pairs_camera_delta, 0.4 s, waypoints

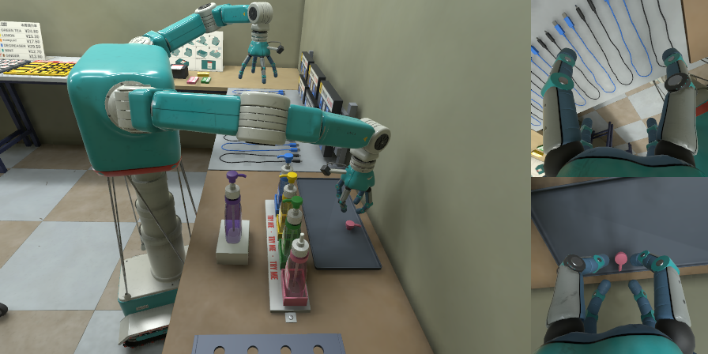R 238 77 789, -5 82 57, 77 -34 55, 41, tips 0 -27 123, 27 0 123, 0 27 123, -27 0 123. L -28 -403 1116, -5 82 57, 31 56 -77, 126, tips 0 73 123, 73 0 123, 0 -73 123, -73 0 123. Base. Camera 602, 5 -82 -57

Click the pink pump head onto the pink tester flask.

R: position x=+16 y=+20 z=+17 rotation rx=+0.0 ry=+1.0 rz=+0.6 grip=-1 index index_x=+0 index_y=+0 index_z=+0 middle middle_x=+0 middle_y=+0 middle_z=+0 ring ring_x=+0 ring_y=+0 ring_z=+0 | L: position x=+0 y=+0 z=+0 | base forward=+0 left=+0 turn_left=+0.0
